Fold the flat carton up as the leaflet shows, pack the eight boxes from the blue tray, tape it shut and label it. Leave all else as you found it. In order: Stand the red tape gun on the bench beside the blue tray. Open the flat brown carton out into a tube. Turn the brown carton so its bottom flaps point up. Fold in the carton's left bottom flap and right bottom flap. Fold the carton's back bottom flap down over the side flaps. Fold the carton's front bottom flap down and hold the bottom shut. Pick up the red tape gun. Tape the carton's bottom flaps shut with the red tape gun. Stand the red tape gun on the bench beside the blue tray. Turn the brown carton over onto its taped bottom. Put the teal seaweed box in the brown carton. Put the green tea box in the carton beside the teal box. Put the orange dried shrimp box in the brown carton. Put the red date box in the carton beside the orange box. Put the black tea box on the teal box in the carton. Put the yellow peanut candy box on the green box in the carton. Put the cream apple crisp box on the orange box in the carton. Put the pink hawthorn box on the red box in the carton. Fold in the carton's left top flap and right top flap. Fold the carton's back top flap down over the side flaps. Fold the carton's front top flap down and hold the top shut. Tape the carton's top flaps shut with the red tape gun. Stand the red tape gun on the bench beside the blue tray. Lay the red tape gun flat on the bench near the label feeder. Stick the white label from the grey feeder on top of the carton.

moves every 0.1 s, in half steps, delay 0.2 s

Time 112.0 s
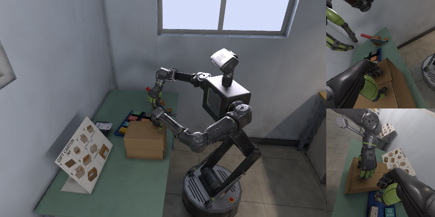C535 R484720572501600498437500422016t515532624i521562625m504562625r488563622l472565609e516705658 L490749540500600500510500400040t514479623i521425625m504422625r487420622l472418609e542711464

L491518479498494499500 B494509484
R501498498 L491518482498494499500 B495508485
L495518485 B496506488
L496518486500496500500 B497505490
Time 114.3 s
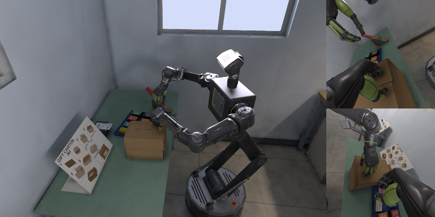C535 R491720577504600495429499430016t515532624i521562625m504562625r488563622l472565609e531706660 L490749541500600500510500401043t514481624i521425625m504421625r487420622l472418609e540710463

R478498513480518483500e515524510
R473498519477520481500e518526510 L504514495500500500500
R470500527474522478500e521530510
R464500533471526478500e523532509
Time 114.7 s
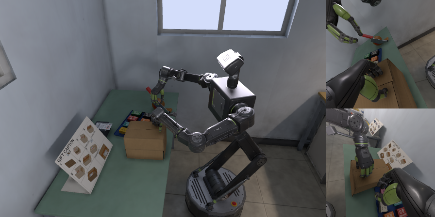C535 R487720579514597479421499439016t515532624i521562625m504562625r488563622l472565609e534711661 L490749541500600500510500401043t514481624i521425625m504421625r487420622l472418609e541710463

R462502541470530477500e528530513
R462504551467532474500e531532513
R460506563467534474500e534532513
R456508573467536474500e538528514
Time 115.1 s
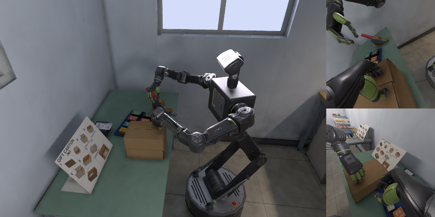C535 R479720587523586454410501457016t515532624i521562625m504562625r488563622l472565609e540718664 L490749541500600500510500401043t514481624i521425625m504421625r487420622l472418609e541711463

R457510584467538474500e540524515 L502514494
R461510595465540476500e543522518
R466512605467542477500e545518518
R471512612467542480500
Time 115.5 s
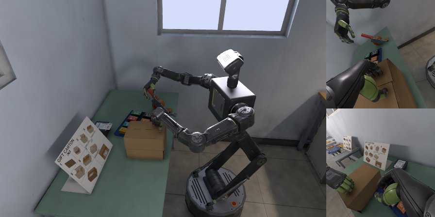C535 R470722603521565427402511482016t515532624i521562625m504562625r488563622l472565609e549724667 L490749541500600500510500401043t514481624i521425625m504421625r487420622l472418609e541711463

R476512618469542481500
R483510622470542483500e545506518
R489508624473542485500e544498519
R496506625473540488500e543496518
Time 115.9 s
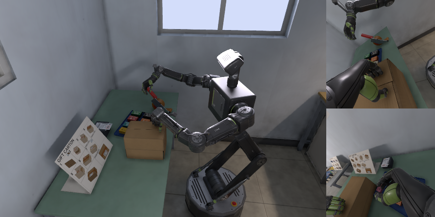C535 R463724628502542409403525509016t515532624i521562625m504562625r488563622l472565609e559726671 L490749541500600500510500401043t514481624i521425625m504421625r487420622l472418609e541710463

R504502622477538491500e540496515
R509500616478536492500e537494513
R513498608481534494500e532492512
R515496599484530494500e531488510
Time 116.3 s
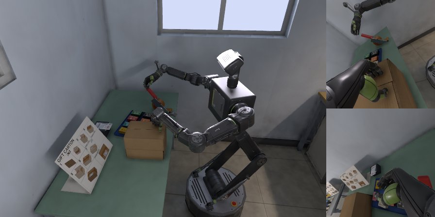C535 R463725656477524406412536531016t515532624i521562625m504562625r488563622l472565609e568725674 L490749541500600500510500401043t514481624i521425625m504421625r487420622l472418609e541711463

R517492588485528496500e523490509
R518492575488524498500e522490508
R518492562490520499500e518492507
R515492550493516499500e513492506
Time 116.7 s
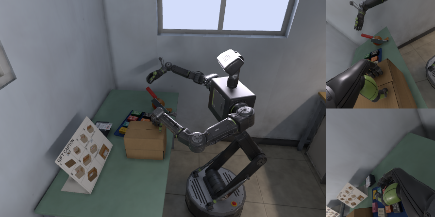C535 R465724678456513411422544545016t515532624i521562625m504562625r488563622l472565609e574723676 L490749541500600500510500401043t514481624i521425625m504421625r487420622l472418609e541711463

R511494536494510500500e507494504
R507494519497506500500
R504494508
hold
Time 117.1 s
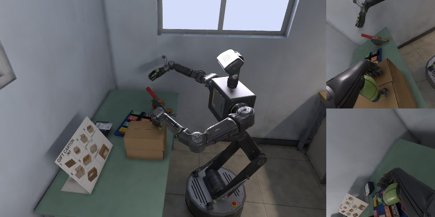C535 R468723688447509415427547550016t515532624i521562625m504562625r488563622l472565609e576722677 L490749541500600500510500401043t514481624i521425625m504421625r487420622l472418609e541711463

R501498496
hold
Rt500499500i500502500m500501500r500501500l500501500
R502520501t500487500i500513500m500513500r500511500l500512500
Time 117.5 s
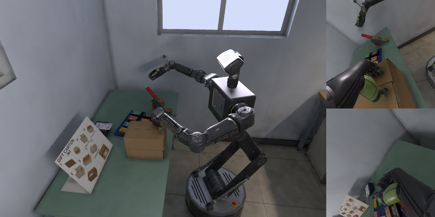C535 R468722689447509416428547551016t515532624i521562625m504562625r488563622l472565609e576722677 L490749541500600500510500401043t514481624i521425625m504421625r487420622l472418609e541711463

R499554507t500480500i500520500m500520500r500518500l500514500
R497574513l500514500
R496578515r500511500l501509500
R498578512500502500500l500506500
